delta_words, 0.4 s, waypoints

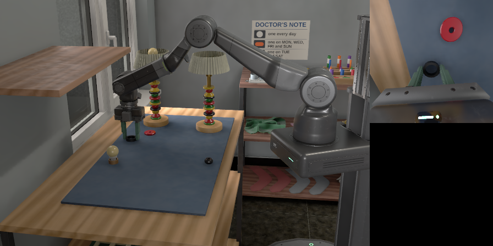R -228 670 1698, 0 100 0, 97 0 -22, 42. Base. Camera 699, -1 34 94, 100 2 0

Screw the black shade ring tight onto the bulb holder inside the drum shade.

R right 82 up 48 near 10 ccw 12 close 8 B500500500
